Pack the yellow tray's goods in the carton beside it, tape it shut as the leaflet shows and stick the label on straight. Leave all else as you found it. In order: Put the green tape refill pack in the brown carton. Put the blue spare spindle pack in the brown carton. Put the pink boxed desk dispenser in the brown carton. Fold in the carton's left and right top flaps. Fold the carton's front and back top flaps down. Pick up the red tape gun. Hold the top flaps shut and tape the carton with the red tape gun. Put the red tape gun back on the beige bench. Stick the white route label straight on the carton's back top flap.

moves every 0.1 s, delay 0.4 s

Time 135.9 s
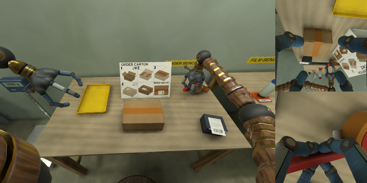C545 R604660418502600500593499463016t500483674i512494673m487518674r477508678e624604316 L412608354559580511432542560099t500560679i560500679m500441679r440500679e328576253 E509545

R500514498t502521485r537483474
R500510498500501502500t502517490i477510483m503477485r531490481
Rt501506497i492504496m501492496r511496496
R501500499t500499500i501500500m500501500r500499500
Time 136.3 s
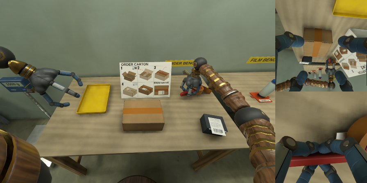C545 R604673419503600501592497461016t500482675i511494671m485517673r476507678e622610315 L412608354559580511432542560099t500560679i560500679m500441679r440500679e328576253 E509545

Rt500499500r499500500
Rt500499499i502501500m501501500r499500499
Rt500498500i502501500m501502500r499499499
R501499499t500494500i509502502m503506501r496498499
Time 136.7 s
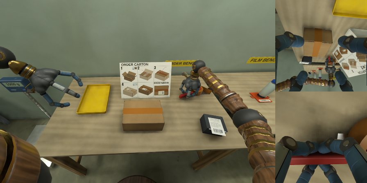C545 R604676418503600501592498460018t500481676i511493672m484518674r474508679e621611315 L412608354559580511432542560099t500560679i560500679m500441679r440500679e329576253 E509545

Rt500484502i522505505m505517503r489495500
Rt500483502i523505505m512519504r488494500
Rt500489502i517504504m511513503
Rt500496501m508506502r496497500
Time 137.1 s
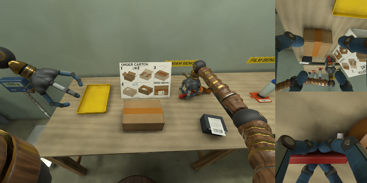C545 R604676418502600501592498460023t500478676i514493672m485521674r472507679e621612315 L412608354559580511432542560099t500560679i560500679m500441679r440500679e328576253 E509545

Rt500499501i504502502m504502501
R500498498i502501501
R501490499t500499500
R501480499
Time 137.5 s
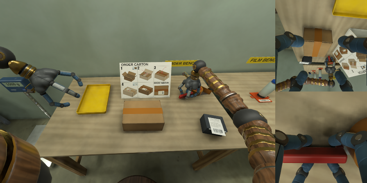C545 R604676418502600501592499460058t500461678i537499678m498539678r460501678e621612315 L412608354559580511432542560099t500560679i560500679m500441679r440500679e328576253 E509545

R501469498
R501462496e507483502
R502457491e510482501
R504453486e511484498
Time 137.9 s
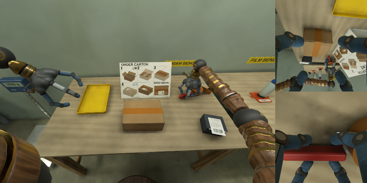C545 R604673418502600501592499460059t500461679i539500679m499539679r460500678e621611315 L412608354559580511432542560099t500560679i560500679m500441679r440500679e328576253 E509545

R503453483e515478496
R504454482e521466495
R504463484e520464494
R503474488e513472496
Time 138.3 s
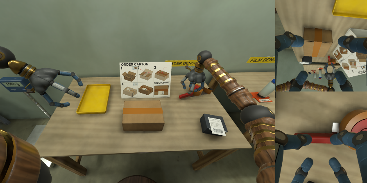C545 R605653415502600501592499460060t500460679i539500679m499539679r460500678e627603314 L412608354559580511432542560099t500560679i560500679m500441679r440500679e328576253 E509545

R502487494e505485499
R501496498
hold
hold
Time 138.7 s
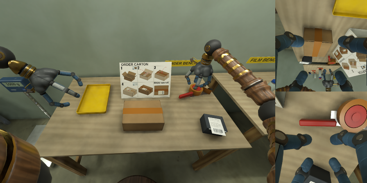C545 R606638409502600502592498460060t500460679i539500679m499539679r460500678e634593312 L412608354559580511432542560099t500560679i560500679m500441679r440500679e328576253 E509545

hold
hold
hold
hold
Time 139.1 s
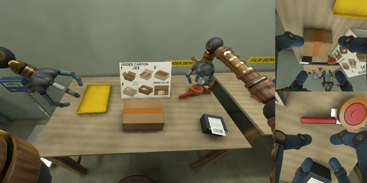C545 R606635409502600501592499460060t500460679i539500679m499539679r460500678e636589311 L412608354559580511432542560099t500560679i560500679m500441679r440500679e328576253 E509545

R500500500
hold
R501500499
hold
Rt500497502i506500502m501504502r495500502
Rt500480506i522500505m501520505r476500506
Rt500460506i571500499m500545505r429500499
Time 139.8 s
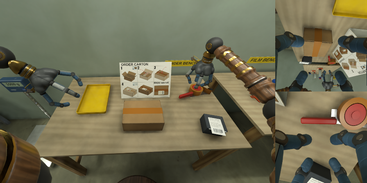C545 R606636409502600501592499460060t500460679i539500679m499539679r460500678e636589311 L412608354559580511432542560099t500560679i560500679m500441679r440500679e328576253 E509545

Rt500442500i583500488m500559500r417500488
Rt500452495i571500481m500551495r431500480
Rt500471494i538500483r463500483
Rt500488496i516500490r483500489
Ri509500493r487500490
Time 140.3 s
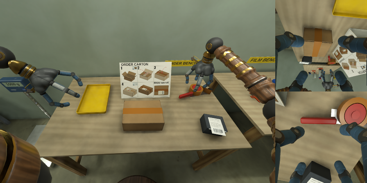C545 R606636409502600501592499460141t500420685i599500682m500580685r400500682e636589311 L412608354559580511432542560099t500560679i560500679m500441679r440500679e328576253 E509545

Rt500499499i505500496r490500492
Ri506500495
R501499497500495500500t500509500i506500494m500495500e502494499
R501499496501488500500t500513500m500489500e507485497
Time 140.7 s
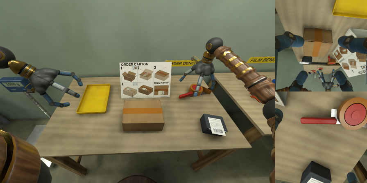C545 R606636409502600501592499460195t500390679i637500666m500609679r361500663e636589311 L412608354559580511432542560099t500560679i560500679m500441679r440500679e328576253 E509545

R502497494502479500500t500512500m500489500e509488494
R502497492502470500500t500508500m500490499e508495493
R502498491501465500500t500505500m500490499e508498491
R502498491502463500500t500504500m500489500e508498492
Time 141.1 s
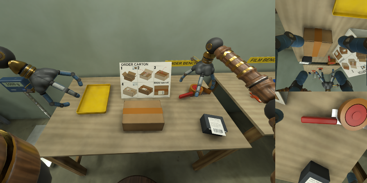C545 R606636408502600501594499466191t500396679i641500662m500606679r354500657e637588311 L412608354559580511432542560099t500560679i560500679m500441679r440500679e328576253 E509545

R501498491502463499500t500505500m500488500e508499491
R502498491503464498500t500507500m500488500e508500491
R501498491503464498500t500508500m500488500e509499489
R501497491504464497500t500508500m500488500e509497490
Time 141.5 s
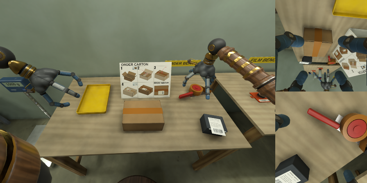C545 R606635406501600504599498512165t500407679i640500663m500592679r354500657e641584307 L412608354559580511432542560099t500560679i560500679m500441679r440500679e328576253 E509545

R501497491504464496500t500507500m500488500e509498489
R502498491504464496500t500507500m500488500e509500488
R502498492505464495500t500508500m500488500e509499488
R502498491505464494500t500509500m500488500e510498486
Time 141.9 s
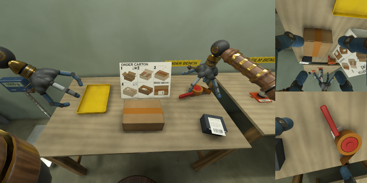C545 R606634402501599511571492569139t500417679i640500663m500576679r354500657e647583300 L412608354559580511432542560099t500560679i560500679m500441679r440500679e328576253 E509545

R501498491505465493500t500508500m500488500e509497487
R502498492505465492500t500511500m500488500e509499486
R502498492506465492500t500512500m500488500e507507487
R501498492506465491500t500512500m500488500
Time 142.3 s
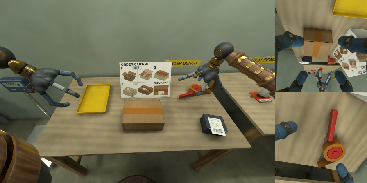C545 R607633399501598518522482596115t500427679i640500663m500561679r354500657e652582294 L412608354559580511432542560099t500560679i560500679m500441679r440500679e328576254 E509545

R501498492506466490500t500512500m500488500
R501498493506466489500t500512500m500488500
R502499493507466488500t500513500m500487500e508495485
R501499492507467487500t500513500m500487500e509493483
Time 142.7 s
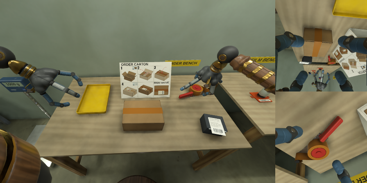C545 R607633396502596528466474590087t500441679i640500663m500547679r354500657e656583286 L412607354559580511432542560099t500560679i560500679m500441679r440500679e328576254 E509545

R501498492507467486500t500513500m500487500e509495482
R501499492507467485500t500513500m500494500e508494483
R501499493507468484500t500513499m500495499e508492483
R501498493507469483500t500507500e508492482
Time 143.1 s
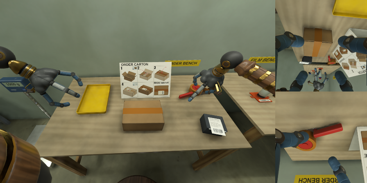C545 R607632394502592538421478557056t500456679i640500663m500532679r354500657e660582279 L412608354559580511432542560099t500560679i560500679m500441679r440500679e328576254 E509545

R501498494508469482500t500506497i504500496m500486494r502500502e507493482
R501499493508470481500t500501500i506500495m500499500r501500500e506491483
R501499493508471480500t500502499m500498499e506490483
R501499494508471479500t500511495i503500498m500488493r502500502e506488483
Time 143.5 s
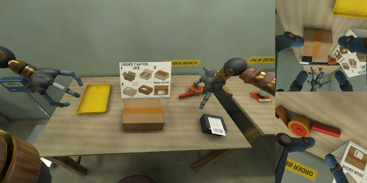C545 R608631391503587549400498509033t500472679i640500663m500525679r354500657e664578270 L412607354559580511432542560099t500560679i560500679m500441679r440500679e328576254 E509545

R500499495508472478500t500500501i503500497m500503502r496500497e505487485
R501499495509474477500t500499501i501500499m500501501e504487485
R501500494509475477500t500505498i498500502m500493496r499500499
R501500494509475476500t500499501i501500499m500503501r497500497
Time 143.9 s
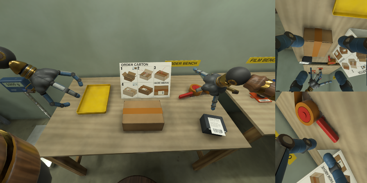C545 R608632390503580560408526470026t500474678i644500659m500520677r358500662e667575264 L412608355559580511432542560099t500560679i560500679m500441679r440500679e328576254 E509545

R501500495510476474500t500499502m500507503
R500499496511478473500r495500496
R500500497510481476500i503500497
R501500497508486481500
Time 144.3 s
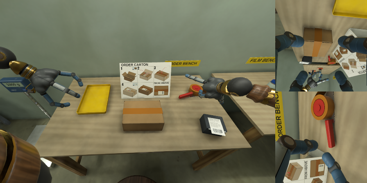C545 R608632388504569573448563443013t500480676i644500659m500513674r358500661e669567256 L412608355559580511432542560099t500560679i560500679m500441679r440500679e328577254 E509545

R500500497505491489500i504500496r499500499
R500499498502496496500
hold
hold
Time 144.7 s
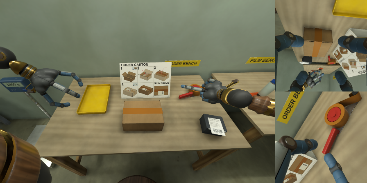C545 R608631388504556583493583445027t500476679i643500660m500523679r354500658e670565251 L412608355559580511432542560099t500560679i560500679m500441679r440500679e328577254 E509545

hold
B493501497
B481502491
R500498497 B467503485
B456504481
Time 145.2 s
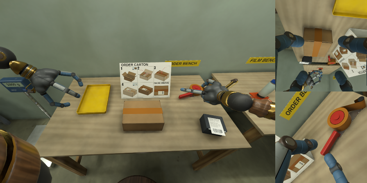C545 R608631387503554584498584446027t500476679i643500660m500523679r354500657e670565251 L412608355559580511432542560099t500560679i560500679m500441679r440500679e328577254 E509545

B447505477
B442505474
B440505473
B441506474
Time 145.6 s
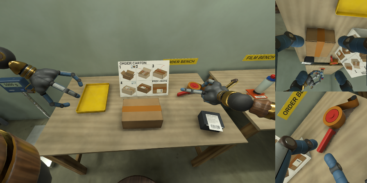C545 R608632386503555584498584445027t500476679i643500660m500523679r354500657e669565244 L411608353559580511432542560099t500560679i560500679m500441679r440500679e328576250 E509545

B445506476
B453505478
B462503482
B474502488
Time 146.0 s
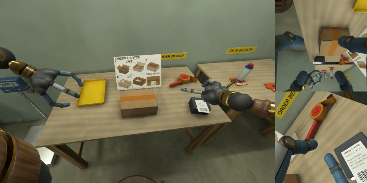C545 R608631387503554584498584446027t500476679i643500660m500523679r354500657e670565251 L412608354559580512432542560099t500560679i560500679m500441679r440500679e328577254 E509545

B487501494
hold
hold
hold
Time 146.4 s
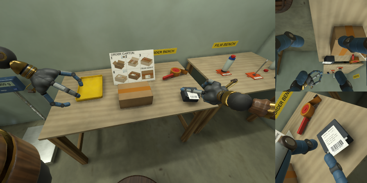C545 R608631388503554584498584446027t500476679i643500660m500523679r354500657e670565251 L412608356559580512432542560099t500560679i560500679m500441679r440500679e329577255 E509545

hold
hold
hold
hold
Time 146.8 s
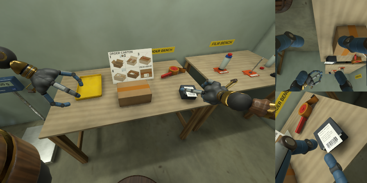C545 R608632388503554584498584446027t500476679i643500660m500523679r354500657e670565251 L412608355559580511432542560099t500560679i560500679m500441679r440500679e328577254 E509545

hold
hold
R500502499
R499516500
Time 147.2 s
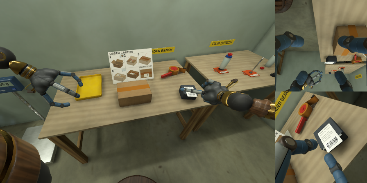C545 R608631387503554584498584446027t500476679i643500660m500523679r354500657e670565251 L412608355559580512432542560099t500560679i560500679m500441679r440500679e328577254 E509545

R499532502
R498539503
R498539503
R498539502
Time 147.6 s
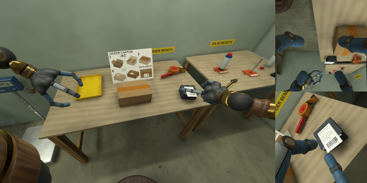C545 R608633388503554584498584446027t500476679i643500660m500523679r354500657e670568251 L412608355559580511432542560099t500560679i560500679m500441679r440500679e328577254 E509545

R498536501
R498521500
R500506499
hold
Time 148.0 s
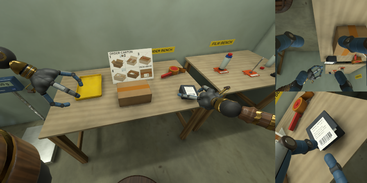C545 R607650389503554584498584446027t500476679i643500660m500523679r354500657e668584253 L412608355559580511432542560099t500560679i560500679m500441679r440500679e328577254 E509545

hold
R500502503
R501506507
R501510511e496510510
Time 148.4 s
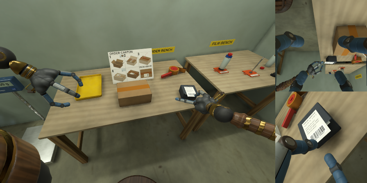C545 R606658390503554584498584446027t500476679i643500660m500523679r354500657e667589253 L412608355559580511432542560099t500560679i560500679m500441679r440500679e328577254 E509545

R501512514e495512512
R501510515e495509513
R501506514e495505514
R501502513e496501514
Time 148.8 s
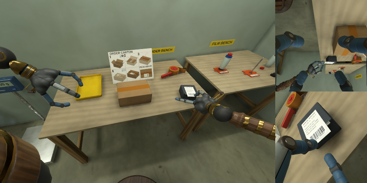C545 R607660392503554584498584446027t500476679i643500660m500523679r354500657e667591256 L412608355559580511432542560099t500560679i560500679m500441679r440500679e328577254 E509545

R501500513e497500512
R500499510e497499511
R501499507e498499508
R500499503e498500506
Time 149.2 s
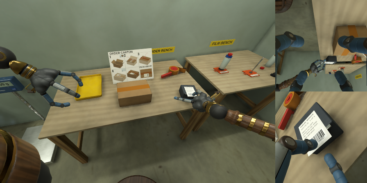C545 R607664399503554584498584446027t500476679i643500660m500523679r354500657e665593261 L412608355559580511432542560099t500560679i560500679m500441679r440500679e328577254 E509545

Re499500503
hold
Rt500503500i503500497m500498500
Rt500505500m500495500
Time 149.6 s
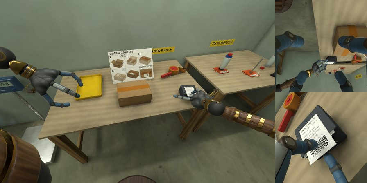C545 R607664404503554584498584446027t500476679i643500660m500523679r354500657e664593265 L412608355559580511432542560099t500560679i560500679m500441679r440500679e328577254 E509545

Rt500505500
Rt500505500m500495500
Rt500505500m500495500
Rt500505500m500495500
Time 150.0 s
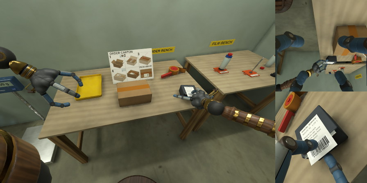C545 R607664404503554584498584446023t500479679i642500661m500522679r354500657e664593265 L412608355559580511432542560099t500560679i560500679m500441679r440500679e328577254 E509545

Rt500505500m500495500
Rt500505500m500494500
Rt500505500m500494500
Rt500505500m500494500
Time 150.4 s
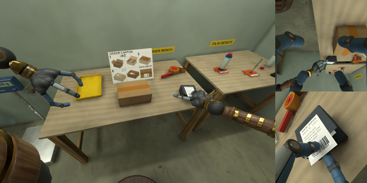C545 R607664404503554584498584446013t500484679i642500661m500517679r354500657e664593265 L412608355559580511432542560099t500560679i560500679m500441679r440500679e328577254 E509545

Rt500502499m500497498
Rt500504497i502500498m500493495r503500503
Rt500506496i497500502m500490493r507500506
Rt500506496i493500505m500491495r507500506
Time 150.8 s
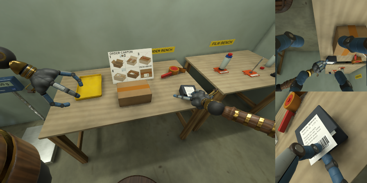C545 R607664404503554584498584446002t500490680i642500661m500511680r354500657e664593265 L412608355559580511432542560099t500560679i560500679m500441679r440500679e328577254 E509545

Rt500507496i493500505r508500506
Ri496500503r508500506
R501497499i499500500r508500506
R501493500r508500505
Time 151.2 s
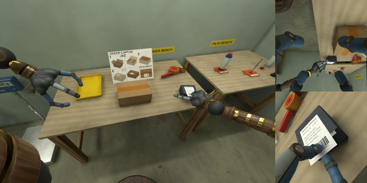C545 R607664404503554584498584446000t500491679i635500667m500509678r359500662e664593265 L412608355559580511432542560099t500560679i560500679m500441679r440500679e328577254 E509545

R500489500i501500499r508500505
R500485500r508500505
R500478500r508500505
R500473500500499500500
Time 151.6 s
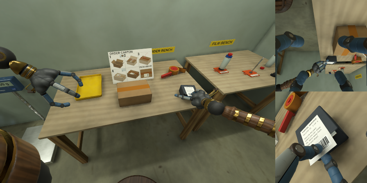C545 R607663404503554584498584446000t500491678i626500673m500508678r368500669e664592265 L412608355559580511432542560099t500560679i560500679m500441679r440500679e328577254 E509545

R501468498500497500500e504470500
R501465494499494499500e506462494
R499462489499488499500e506449490
R494463487499484499500e504438488
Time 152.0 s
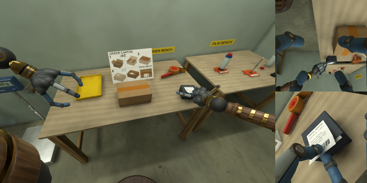C545 R607656404503554584498584446000t500492678i624500674m500508678r377500674e665587266 L412608354559580511432542560099t500560679i560500679m500441679r440500679e328577254 E509545

R487472490499483500500e498443497
R478482496499482500500
R470489501499482499500
R465495503499483499500
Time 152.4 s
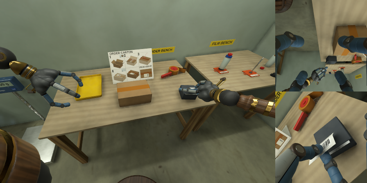C545 R605639401490555583509583445000t500492678i624500674m500508678r379500675e667563261 L412609355559580511432542560099t500560679i560500679m500441679r440500679e328577254 E509545

R463498503499483499500
R462498503499483499500
R461497503499483499500
R461498504499483499500m500494497
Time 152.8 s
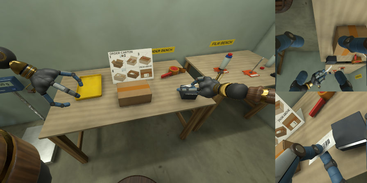C545 R594633400472557577522582448000t500492678i624500674m500508678r379500675e665548265 L412608355559580511432542560099t500560679i560500679m500441679r440500679e328577254 E509545

R462498504499483499500
R462498504499483499500
R461499504499483499500
R461499504499483500500
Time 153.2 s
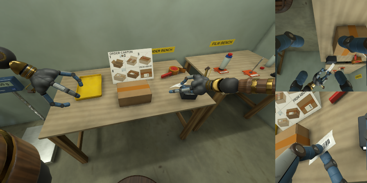C545 R574633402452558565538581455000t500492678i624500674m500508678r379500675e654534282 L412608355559580511432542560099t500560679i560500679m500441679r440500679e328577254 E509545

R461498505499483499500
R461498505499483499500e470497532 L502499500t500498500i498500500m500502500r502500500
R461498504499483499500e475506530 L508502507500500503500t500494499i492500499m500507499r508500499
R462498504499483499500e478511528 L516505516499500507500t500498500i498500500m500502500r502500500
